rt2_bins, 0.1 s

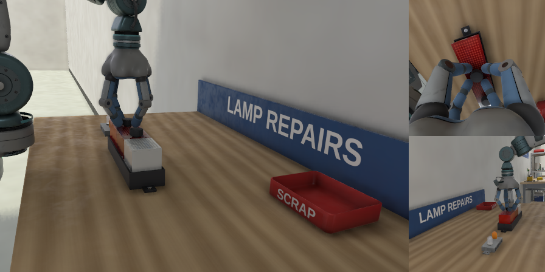R 461 -20 949, 0 0 -100, 50 -86 0, 35, tips 0 -27 157, 27 0 157, 0 27 157, -27 0 157. Base. Camera 340 -815 1130, 36 90 -27, 93 -36 5

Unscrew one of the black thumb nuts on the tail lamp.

0 128 128 128 128 128 83 200 128 128 128 128 128 128 128 128 128 128 128 128 128 128 128
